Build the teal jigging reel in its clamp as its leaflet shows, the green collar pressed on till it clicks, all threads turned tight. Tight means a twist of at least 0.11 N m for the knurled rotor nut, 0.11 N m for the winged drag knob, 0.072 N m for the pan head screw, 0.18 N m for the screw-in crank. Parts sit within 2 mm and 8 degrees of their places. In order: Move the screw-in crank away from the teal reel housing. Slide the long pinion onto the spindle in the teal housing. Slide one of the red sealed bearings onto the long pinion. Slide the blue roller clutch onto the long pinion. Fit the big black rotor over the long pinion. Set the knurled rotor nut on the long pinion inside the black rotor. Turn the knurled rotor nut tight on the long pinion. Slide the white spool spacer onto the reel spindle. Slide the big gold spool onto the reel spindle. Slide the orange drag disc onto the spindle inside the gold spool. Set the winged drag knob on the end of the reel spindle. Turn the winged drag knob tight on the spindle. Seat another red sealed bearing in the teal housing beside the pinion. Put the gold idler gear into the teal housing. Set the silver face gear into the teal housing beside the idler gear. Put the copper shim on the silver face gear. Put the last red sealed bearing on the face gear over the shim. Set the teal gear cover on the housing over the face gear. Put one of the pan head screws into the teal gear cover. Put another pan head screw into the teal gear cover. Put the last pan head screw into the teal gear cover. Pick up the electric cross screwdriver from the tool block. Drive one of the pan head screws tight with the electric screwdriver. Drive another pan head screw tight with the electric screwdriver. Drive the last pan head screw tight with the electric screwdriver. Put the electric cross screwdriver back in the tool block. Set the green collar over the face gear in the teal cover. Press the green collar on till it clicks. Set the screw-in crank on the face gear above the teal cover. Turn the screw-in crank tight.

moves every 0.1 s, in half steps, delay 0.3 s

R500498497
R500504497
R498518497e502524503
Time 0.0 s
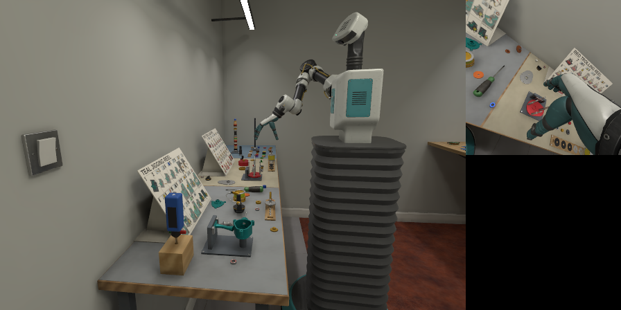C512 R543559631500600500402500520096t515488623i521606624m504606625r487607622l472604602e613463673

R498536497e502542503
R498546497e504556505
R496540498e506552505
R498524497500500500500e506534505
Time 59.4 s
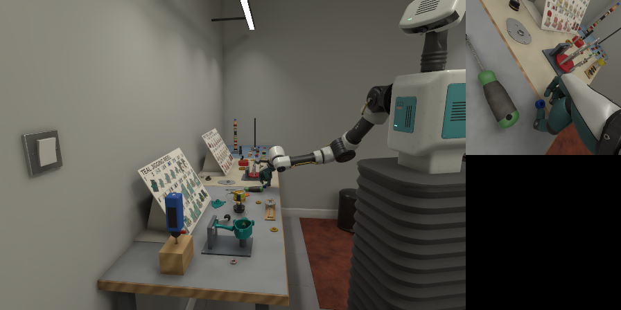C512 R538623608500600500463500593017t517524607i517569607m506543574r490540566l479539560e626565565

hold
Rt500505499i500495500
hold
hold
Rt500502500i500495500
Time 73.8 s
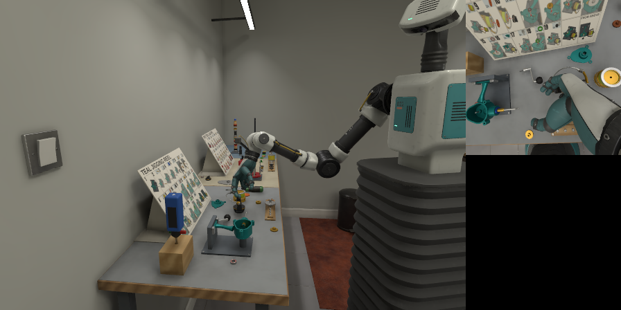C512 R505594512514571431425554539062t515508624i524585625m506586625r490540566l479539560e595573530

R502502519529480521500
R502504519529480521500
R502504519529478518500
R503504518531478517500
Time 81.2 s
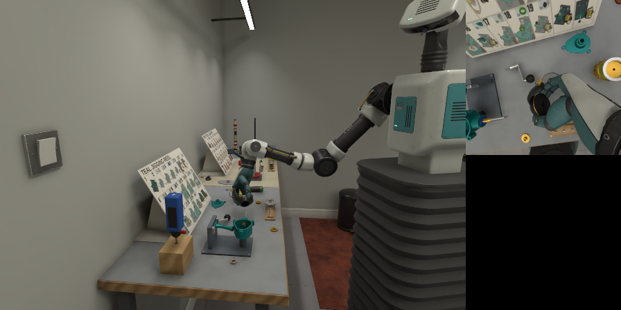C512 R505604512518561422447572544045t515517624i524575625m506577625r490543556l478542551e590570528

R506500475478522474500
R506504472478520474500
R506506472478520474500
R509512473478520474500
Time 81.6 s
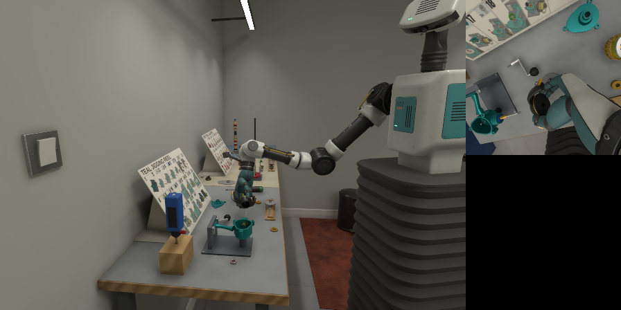C512 R506604507515544412467587538045t515517624i524575625m506577625r490543556l478542551e588568528

R510516474478520474500
R510520474476522476500
R509516478481518479500
hold
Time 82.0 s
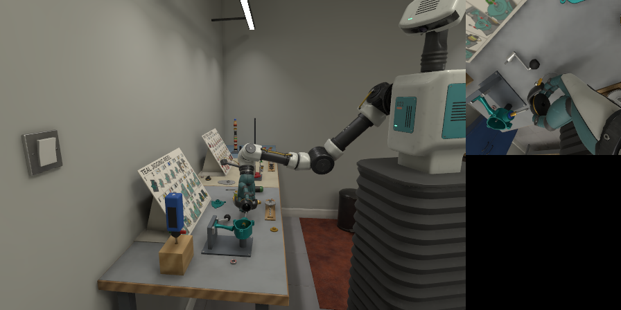C512 R507606501509528404489596527045t515517624i524575625m506577625r490543556l478542551e587568528

hold
hold
hold
R499494476498500501500
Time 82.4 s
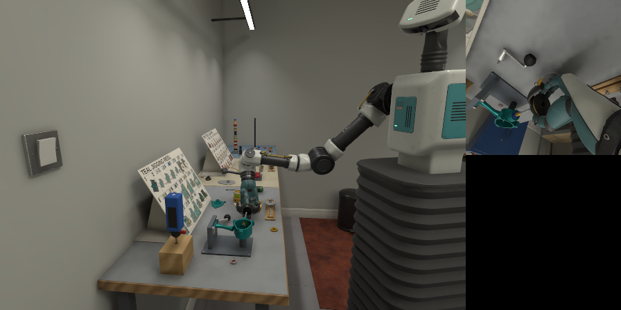C512 R507609499503519402500598519045t515517624i524575625m506577625r490543556l478542551e588568528

R493494452496502501500
R492494433
R491496429
R493496432
R494496444
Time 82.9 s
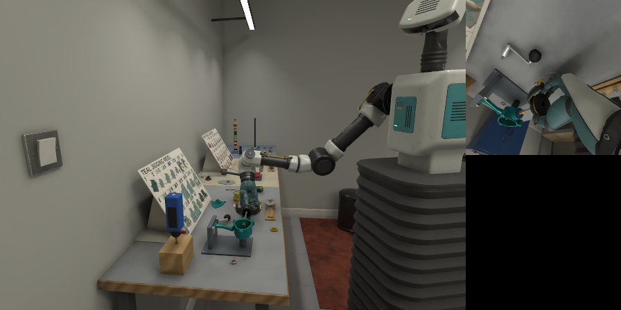C512 R506608492502517402499599517045t515517624i524575625m506577625r490543556l478542551e587568523

R498496461
R499496478t503521496m499490498
hold
hold
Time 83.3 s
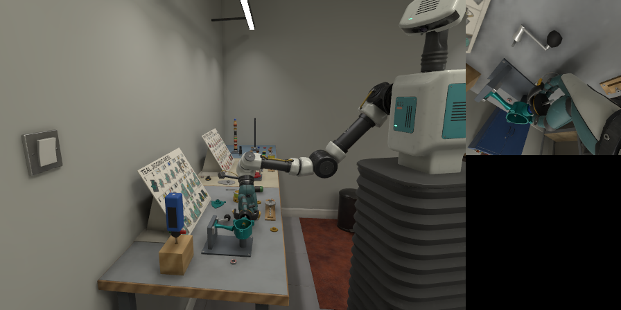C512 R504608481502517402499599517045t515517624i524575625m506577625r490543556l478542551e586569516

hold
R500496487
R500496477
R499496473
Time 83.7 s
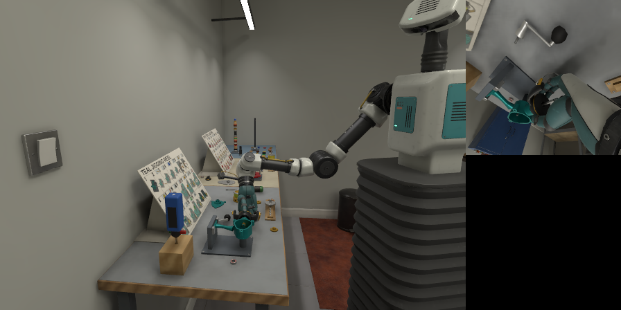C512 R504608480502517402499599517045t516516624i524575625m505577625r490543556l478542551e586569515

R500496480
hold
hold
hold
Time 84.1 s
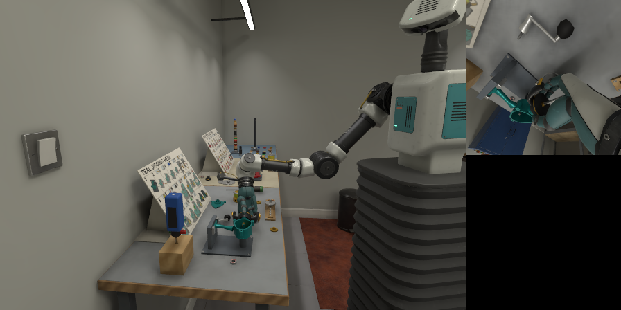C512 R504608475502517402499599517045t516516624i524575625m505577625r490543556l478542551e585568512

Rt500511498i499495499m500495499
Rt500501500i500499500m500499500
Rt500498500i500502500m500502500
Rt500496500i500504500m500504500
Rt500496500i500504500m500504500
hold
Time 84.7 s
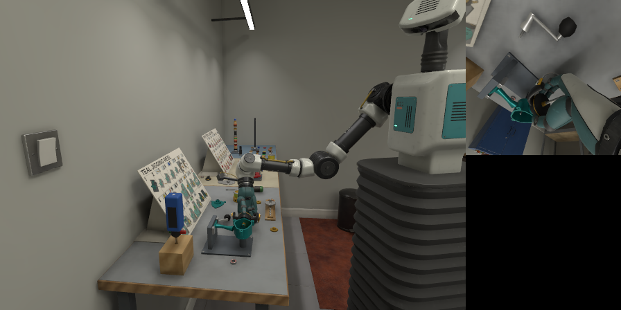C512 R504608475502517402499599517048t516515624i524577625m505578625r490543556l478542551e585568512

Rt500499500r500498502l500499502
Ri500501500r500499504l501498503
R503494510t499500500m501500500r500498507l501498505
R507490532l500500504
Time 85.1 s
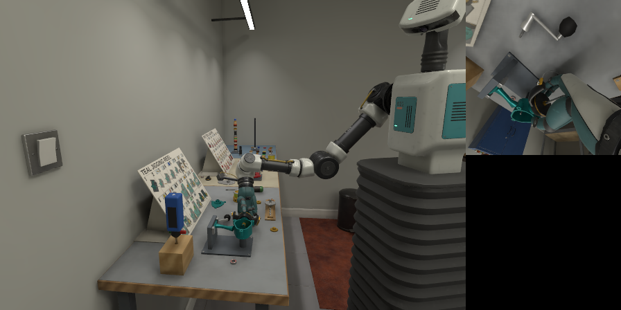C512 R504608475502517402499599517055t516511624i524581625m505582625r490543556l478541552e585568512

R510486555r500500504l500500502
R514486570r500500502l500500502
R515478575r500500502
R513464573t500501500l500500502
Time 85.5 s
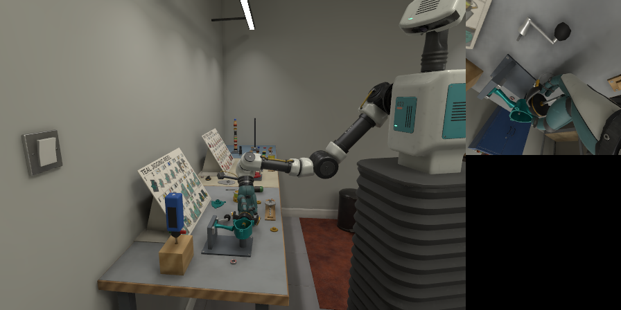C512 R504607481502517402499598517055t515511624i524581625m506582625r490541563l478540557e586569516

R510452558r500500502
R508450540r500499501
R506462518l501499501
R503478508
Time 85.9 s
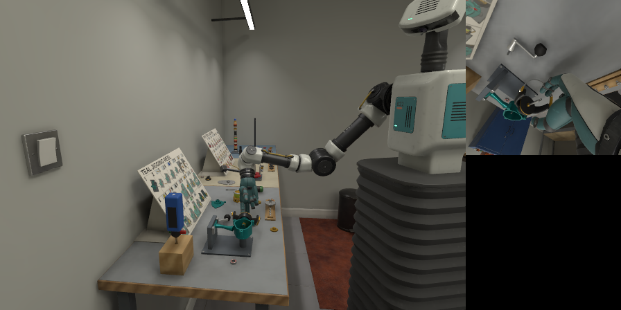C512 R506601495502517402499598517055t515512624i524581625m506582625r490541565l478540559e588568527

R503490500
hold
hold
hold
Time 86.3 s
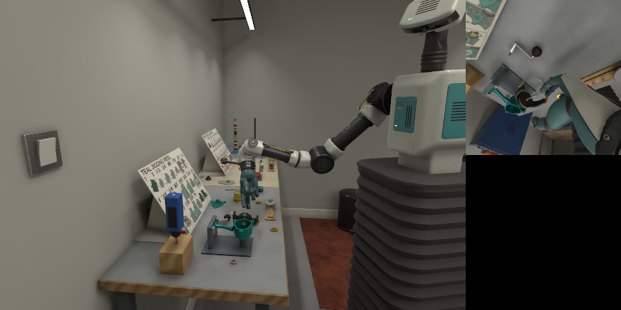C512 R507597498502517402499599517055t515512624i524581625m506582625r490540566l479539560e588567530

Rt500497500i499504501m499495498
Rt500490501i497512501m499482489
Rt500482500i494519500m499469472
Rt500481499i494518498m500470461
Rt500487498i495511497m502483464
Rt500494498
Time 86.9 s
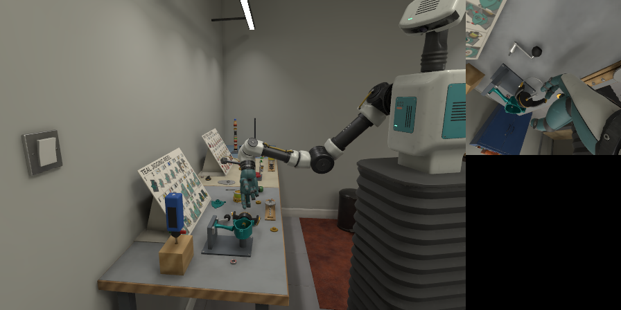C512 R507597498502517402499599517062t515501625i521595627m504561611r490540566l479539560e588567530

hold
Rm500500497
Rt500501500i499499500
R504500515510500503500t500515501i499488501
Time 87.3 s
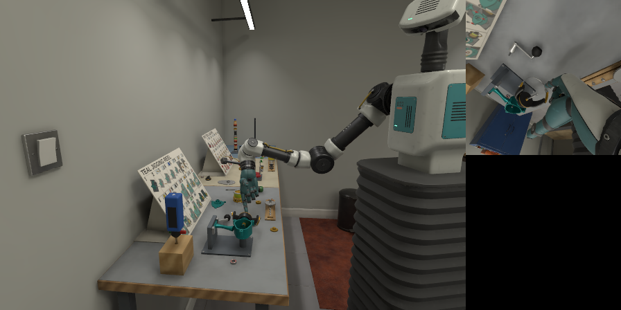C512 R507597498502517402499599517070t515489623i516604624m506544576r490540566l479539560e588567530

R508504540524500504500t500517498i500488501
R511508560538498506500t500515494i500490498
R513508566542498505500t500512487i500490489
R513508563542498505500t501510486i501488483
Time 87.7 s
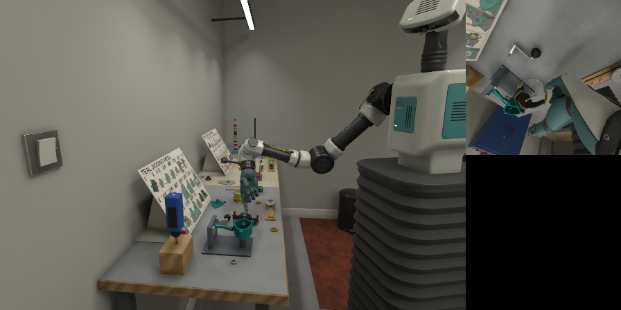C512 R507598501502524403498597524052t515501624i515593626m506544574r490540566l479539560e589568531

R515508562542498505500t501512489i501490485
R515508559542498505500t500505495i501491493
R518508557541500504500t500502498i500497498
R519506554541500504500t500500499
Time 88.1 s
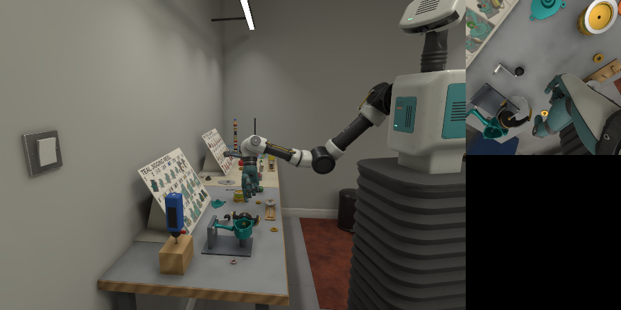C512 R509601515502550414494586550029t516517608i516578609m506544574r490540566l479539560e591569532

R519506551541498504500t501507498i501495498m500500499r500500499l500500499
R522508549541498504500t500502500i500499500m500499500r499500500l500501500
R524508547541498504500t500506499i501493498m500500499r500500499l500501499
R527508545542500503500t500498501i500500501m500500501r500500501l500500501
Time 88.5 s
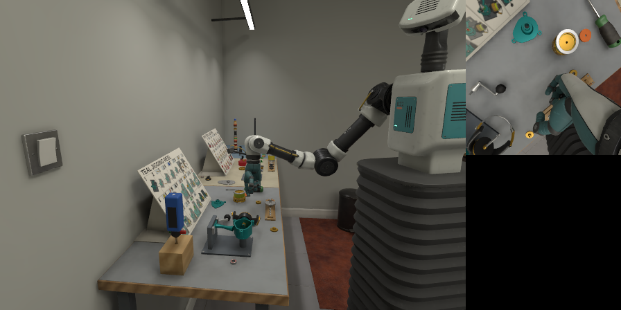C512 R513604527500572431491569572023t516521606i517573607m506544574r490540566l479539559e593571531

R527510542542500503500t501504499i501495499m500500499r500500499l500500499
R528510539543500500500t500497501i499503502m500500501r500500501l500500501
R529512538543498500500i499503501
R532512536543498500500t500497501
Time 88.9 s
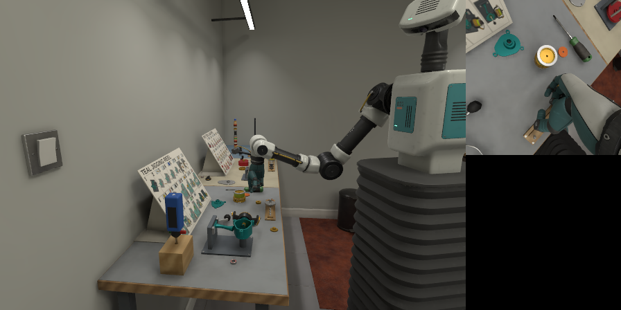C512 R517607537499589454490546588018t517524606i517569607m506544574r490540566l479539559e598575527

R533512533541498501500
R532508531540498499500
R529508528537498499500
R523506520530500500500
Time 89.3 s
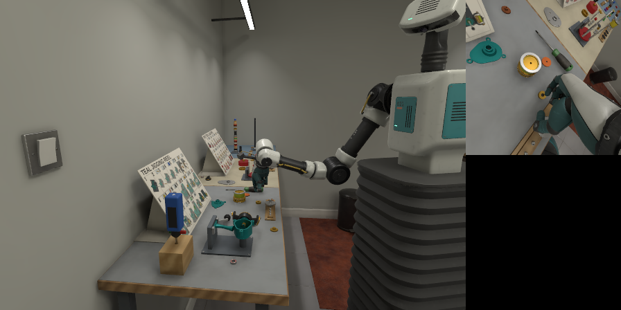C512 R523610546500598480489519597021t516521607i517572608m506544575r490540566l478539560e604579523

hold
R504498502
hold
hold
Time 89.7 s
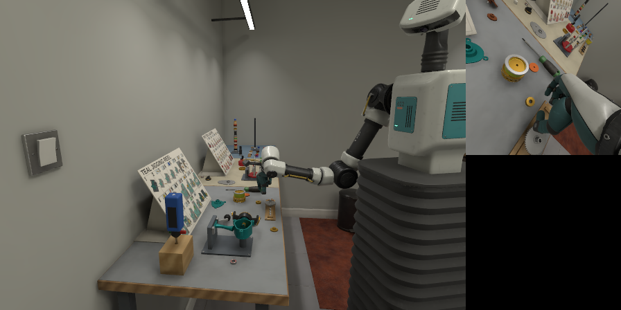C512 R527612551500600500488500599021t517521607i517572608m506544575r490540566l478539560e609582520

R492524506
R483550511
R483556511
R491542505
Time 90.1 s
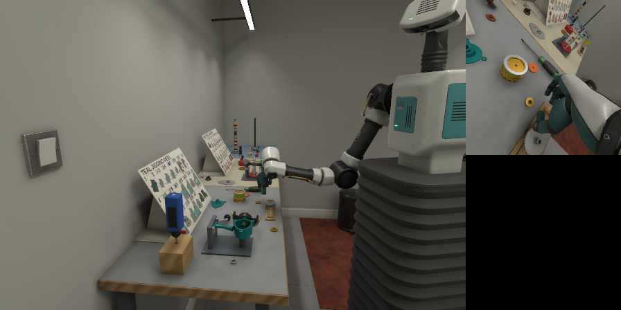C512 R527613552500600500488500599022t517521607i517572608m506544575r490540566l478539560e608582520

R498530501
R502522499
R502514499
R502506499
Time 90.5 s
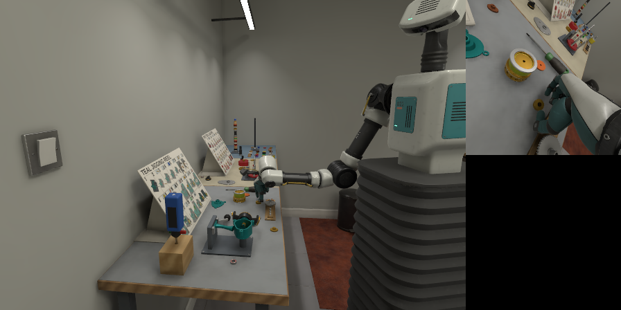C512 R524623553500600500488500599022t517521607i517572608m506544575r490540566l478539560e607581520

hold
R500498497
hold
hold
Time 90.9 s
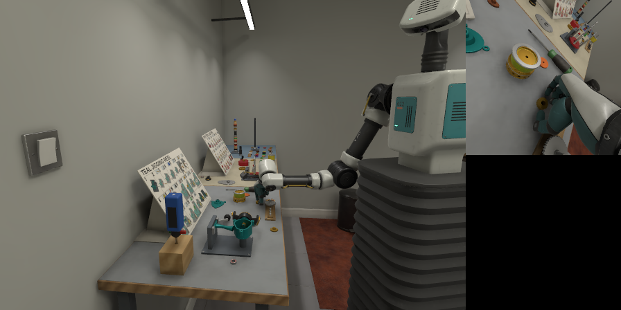C512 R524626553500600500488500599022t517521607i517572608m506544575r490540566l478539560e608581520

hold
Rt501505500i501495500
hold
Ri501495500
Rt500502500i500495500
Ri500495500
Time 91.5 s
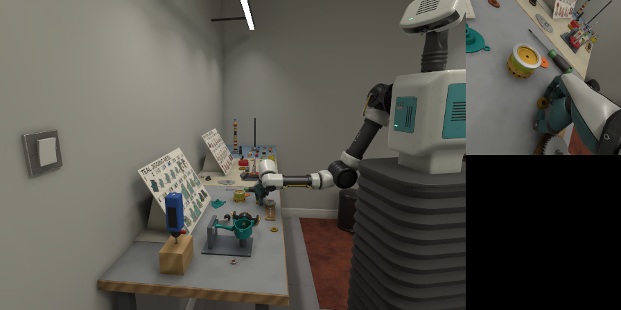C512 R524626553500600500488500599016t517525607i517568608m506544575r490540566l478539560e608581520

Rt500502500i500495500
Rt500500499i500499499l500500499
Rt500502498i501497498m500500498r500501498l501500498
Rt500504498i501496497m500500497r500500497l501500497
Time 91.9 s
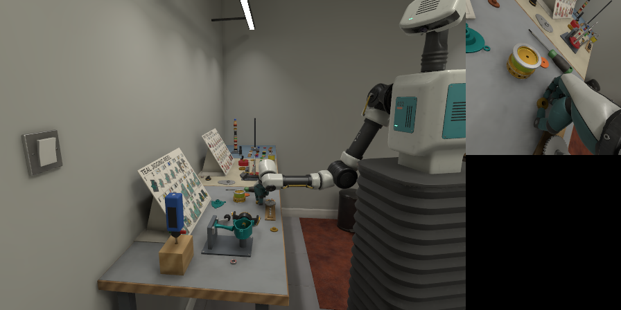C512 R524626553500600500488500599012t517526607i518564608m506544575r490540566l478539560e608581520

Rm500500497r500500497
Rt501505498i501494498m500500497r500500497l501500497
Rm500500497r500500497
Rm500500497r500500497l500500498
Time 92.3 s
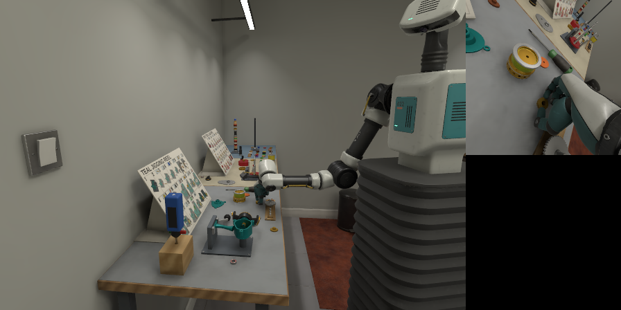C512 R524626553500600500488500599011t517528606i518564607m506544572r490540564l479540557e608581520

Rm500500497r500500497l500500498
hold
R502496499t500504498m500500497r500501497l500501498
R502490499
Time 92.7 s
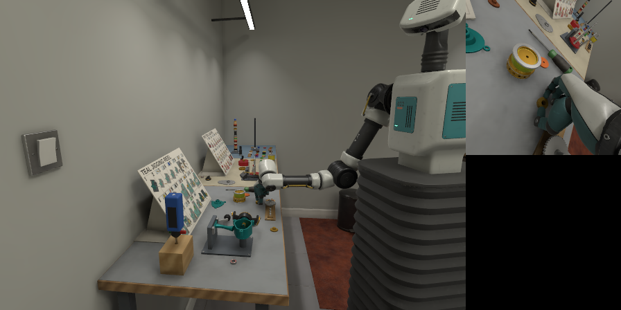C512 R524626553500600500488500599011t518528606i518564608m506544567r490540560l479540554e608581520

R502480499m500500497l500501498
R504462499497500502500m500501498r499501499
R508448501492502503500
R518448504480504507500
R525458503471506512500m500500499r500501499l500501499
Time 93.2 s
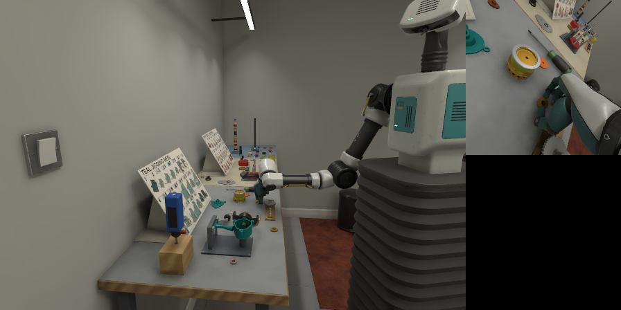C512 R524624553500600500488500599011t518528607i518564608m506544564r490541557l479541552e608581520

R531468504465506514500
R530474500465508514500
R532478496464508512500
R531480491463506511500
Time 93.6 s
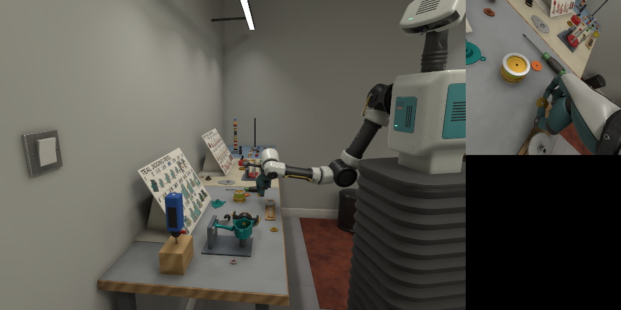C512 R527615554493599486491514599011t518528607i518564608m506545563r490542556l478542551e613581530

R529480488463506511500
R525482486463508511500
R524480482462508509500
R521480479462508507500
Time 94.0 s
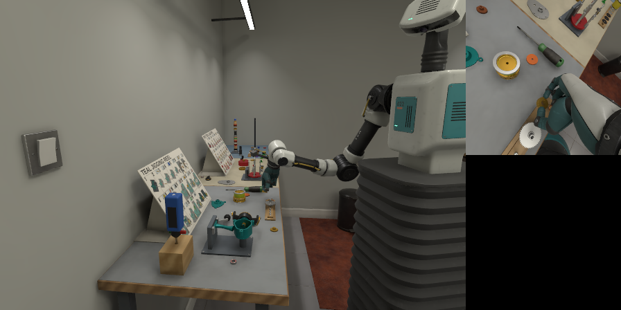C512 R533611552484591463493536593011t518528607i518564608m506545563r490542556l478542551e623577547

R520478477462508504500
R517478477464508502500
R511484481476506501500
hold
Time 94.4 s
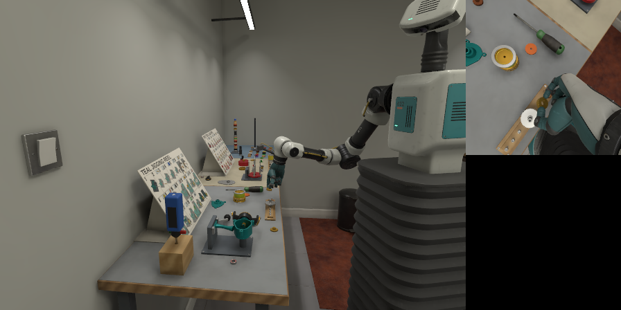C512 R537608548477578443495558581011t518528607i518564608m506545562r490542556l478542551e631566565

R498496497
hold
hold
hold
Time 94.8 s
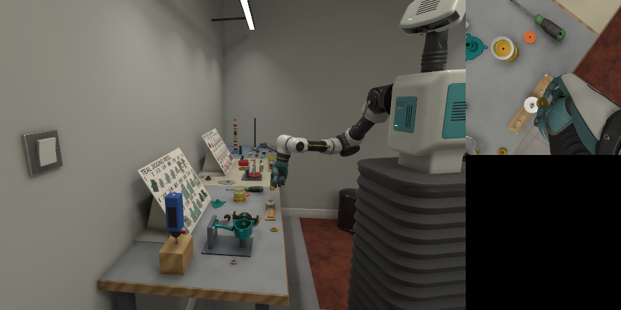C512 R539605545474570433498569573011t518528607i518564608m506545562r490542556l478542551e633559572

hold
R499498498
hold
hold
R499498498
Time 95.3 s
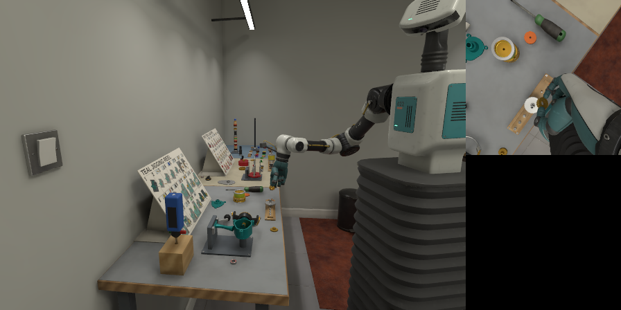C512 R539605545474570433498569573011t518528607i518564608m506545562r490542556l478542551e633559572

hold
hold
B501498505
B505492518
B511485536
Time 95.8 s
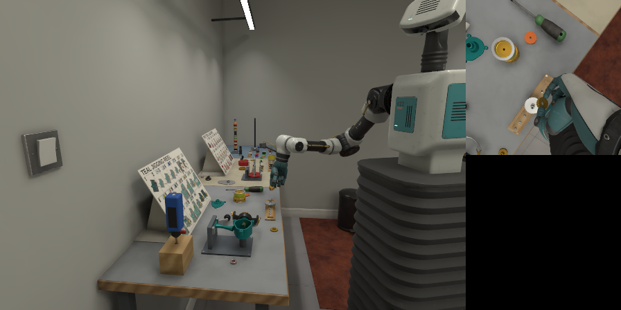C512 R539605545474570433498569573011t518528607i518564608m506545562r490542556l478542551e633559572

B516479551
B519475559
B520474560
B518477554
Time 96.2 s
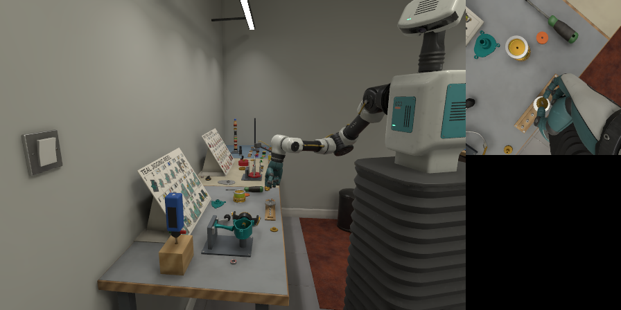C512 R527605539480570431490569572011t518528607i518564608m506545562r490542556l478542551e618559575

B513483542
B507491524
hold
hold
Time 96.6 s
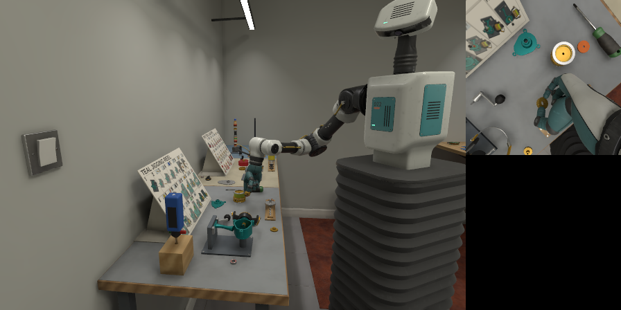C512 R507606528492570429480569570011t518528607i518564608m506545562r490542556l478542551e592560577

hold
hold
hold
hold
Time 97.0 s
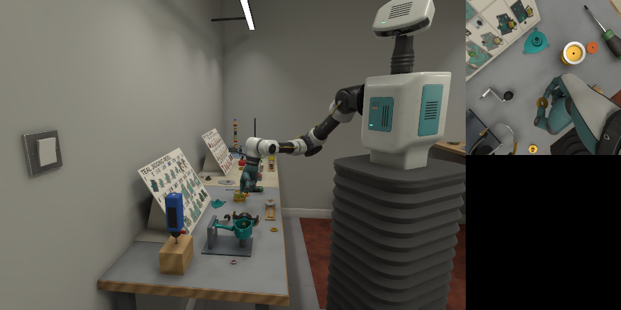C512 R507605526492570429478568570011t518528607i518564608m506545562r490542556l478542551e590559577

hold
hold
hold
R501496479488504494500
